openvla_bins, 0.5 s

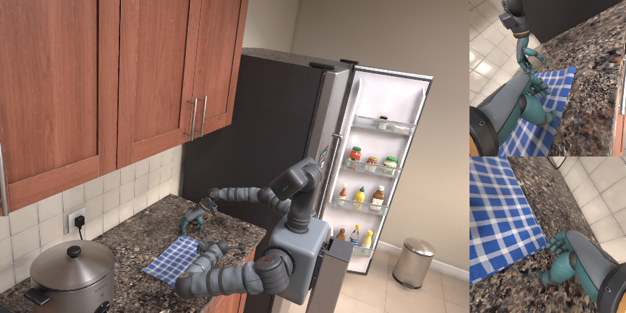R -207 368 1685, -7 93 37, -98 1 -21, 57, tips 15 11 124, 21 83 125, 4 83 125, -13 83 122, -27 85 109. L -112 444 1506, -22 81 55, 28 59 -76, 40, tips 14 -21 124, 21 -75 125, 4 -75 125, -13 -76 122, -27 -78 109. Camera 1886, 14 -93 -35

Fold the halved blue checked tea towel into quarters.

128 128 128 128 128 128 154 128 128 128 128 128 128 128 128 128 128 128 128 128 128 128 127 108 114 128 128 128 113 128 128 128 128 128 128 128 128 128 128 128 128 128 128 128
